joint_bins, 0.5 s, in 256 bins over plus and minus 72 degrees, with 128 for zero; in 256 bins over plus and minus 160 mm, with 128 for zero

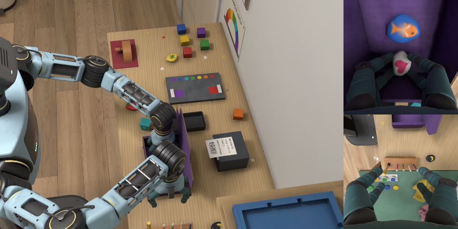R joints 128 47 -122 93 115 -86 38, 497 -253 263, 0 0 -100, 100 0 0, 70, tips 19 -43 131, 19 43 131, -19 43 131, -19 -43 131. L joints 62 13 -70 68 59 -90 51, 531 57 21, 0 1 -100, -100 -1 0, 24, tips 19 20 130, 19 -20 130, -19 -19 131, -19 21 130. Torso joints 668. Base. Camera 378 -852 1492, 12 58 -80, 99 -16 2

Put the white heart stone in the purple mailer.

128 128 128 129 128 128 128 159 128 128 128 128 128 128 128 128 128 128 128 128 132 130 131 135 131 120 131 71 128 135 129 128 116 131 128 117 130 128 142 131 128 128 128 128
